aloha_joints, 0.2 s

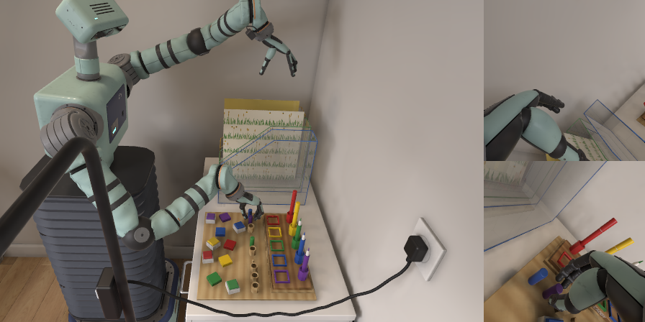R joints 33 25 -31 99 38 -93 71, 536 -140 45, 4 0 -100, 100 0 4, 19, tips 13 24 105, 20 56 106, 5 55 106. L joints 113 31 -55 59 106 -117 87, 601 37 490, 0 0 -100, -100 0 0, 81, tips 13 10 103, 18 -89 104, 3 -90 105. Torso joints 273. Camera 444 -965 799, 5 84 -54, 100 -3 5
[1.966, 0.548, -0.955, 1.023, 1.849, -2.043, 1.515, 1.00, 0.013, 0.010, 0.103, 0.018, -0.089, 0.104, 0.003, -0.090, 0.105, 0.584, 0.431, -0.541, 1.726, 0.662, -1.628, 1.233, 0.23, 0.013, 0.024, 0.105, 0.020, 0.056, 0.106, 0.005, 0.055, 0.106, 0.273]

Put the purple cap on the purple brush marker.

[1.966, 0.548, -0.955, 1.023, 1.849, -2.043, 1.515, 1.00, 0.013, 0.010, 0.103, 0.018, -0.089, 0.104, 0.003, -0.090, 0.105, 0.579, 0.429, -0.550, 1.714, 0.645, -1.603, 1.229, 0.10, 0.013, 0.030, 0.105, 0.020, 0.050, 0.106, 0.005, 0.048, 0.105, 0.273]
